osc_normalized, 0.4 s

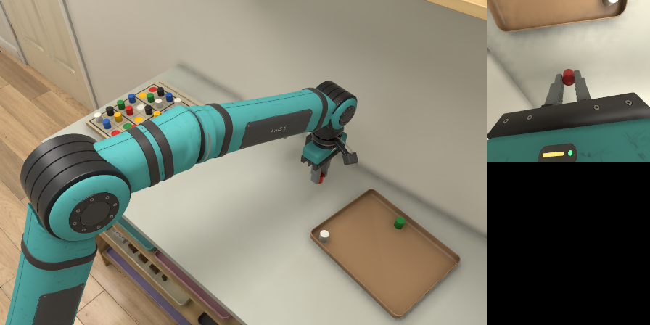R 854 158 81, 1 0 -100, -95 -30 0, 21. Camera 364 -394 886, 31 61 -73, 89 -45 0

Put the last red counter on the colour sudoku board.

[-0.274, 0.514, 0.000, 0.005, 0.001, 0.091, 0.77]
